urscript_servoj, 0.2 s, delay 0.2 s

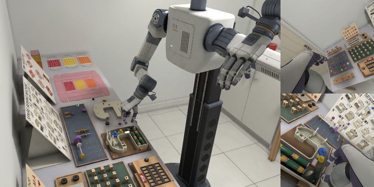R joints 8 26 -62 121 -16 -88 71, 360 -65 71, 0 1 -100, 99 -12 0, 9, tips 15 29 124, 15 64 125, 7 43 73, -10 40 65, -21 39 59. L joints -49 74 100 122 96 -102 17, 319 473 535, 0 0 -100, -100 0 0, 96, tips 15 12 123, 21 -106 124, 4 -106 125, -13 -107 122, -28 -104 102. Torso joints 836. Base. Camera 939 921 859, -48 -74 -48, -85 53 4
servoj([0.1362, 0.4592, -1.0752, 2.1048, -0.2744, -1.5326, 1.2470]) # right
rq_move(230) # right
set_thumb([0.015, 0.029, 0.124]) # right
set_index([0.015, 0.064, 0.125]) # right
set_middle([0.007, 0.043, 0.073]) # right
set_ring([-0.010, 0.040, 0.065]) # right
set_little([-0.021, 0.039, 0.059]) # right
servoj([-0.8585, 1.2983, 1.7415, 2.1227, 1.6791, -1.7798, 0.2899]) # left
rq_move(0) # left
set_thumb([0.015, 0.012, 0.123]) # left
set_index([0.021, -0.106, 0.124]) # left
set_middle([0.004, -0.106, 0.125]) # left
set_ring([-0.013, -0.107, 0.122]) # left
set_little([-0.028, -0.104, 0.102]) # left
set_torso([0.836])
set_base([0.000, 0.000, 0.0000])

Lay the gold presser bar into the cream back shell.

servoj([0.3851, 0.7087, -1.0503, 2.0382, 0.2263, -1.0836, 0.8122]) # right
rq_move(231) # right
set_thumb([0.015, 0.030, 0.124]) # right
set_middle([0.006, 0.043, 0.073]) # right
set_little([-0.021, 0.039, 0.060]) # right
servoj([-0.8579, 1.2979, 1.7425, 2.1216, 1.6796, -1.7810, 0.2888]) # left
set_base([0.000, 0.000, -0.0002])
